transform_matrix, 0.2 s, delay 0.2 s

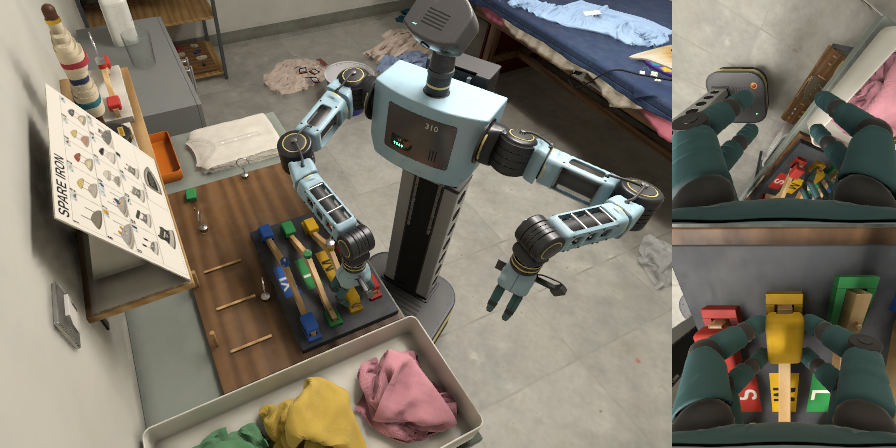R 467 42 79, -1 -1 -100, 88 -48 0, 27, tips 19 -21 130, 19 23 131, -19 22 131, -19 -21 131. L 359 380 229, 0 0 -100, 100 0 0, 54, tips 18 35 131, 19 -35 131, -19 -34 131, -19 35 131. Base. Camera 1030 374 1091, -55 -38 -75, -58 81 2
right matrix: 0.480 0.877 -0.007 0.467 0.877 -0.480 -0.009 0.042 -0.012 -0.002 -1.000 0.079; gripper: 0.027; thumb: 0.019 -0.021 0.130; index: 0.019 0.023 0.131; middle: -0.019 0.022 0.131; ring: -0.019 -0.021 0.131
left matrix: 0.004 1.000 -0.003 0.359 1.000 -0.004 -0.002 0.380 -0.002 -0.003 -1.000 0.229; gripper: 0.054; thumb: 0.018 0.035 0.131; index: 0.019 -0.035 0.131; middle: -0.019 -0.034 0.131; ring: -0.019 0.035 0.131
base: 0.000 0.000 0.000

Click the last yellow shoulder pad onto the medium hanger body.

right matrix: 0.480 0.877 -0.007 0.465 0.877 -0.480 -0.009 0.041 -0.011 -0.002 -1.000 0.061; gripper: 0.012; thumb: 0.019 0.001 0.121; index: 0.019 -0.016 0.108; middle: -0.019 -0.017 0.108; ring: -0.019 0.016 0.110
left matrix: 0.005 1.000 -0.003 0.359 1.000 -0.005 0.000 0.380 0.000 -0.003 -1.000 0.229; index: 0.019 -0.036 0.131; middle: -0.019 -0.035 0.131; ring: -0.019 0.035 0.130
